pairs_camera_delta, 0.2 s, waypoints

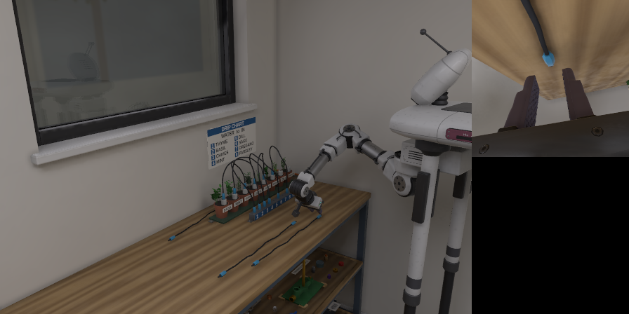R 364 242 1783, 46 50 73, -78 -16 60, 29. Base. Camera 1660, -3 -96 -28

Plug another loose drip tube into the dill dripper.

position x=+9 y=+14 z=+15 rotation rx=+0.0 ry=+0.4 rz=+0.2 | base forward=+0 left=+0 turn_left=+0.0
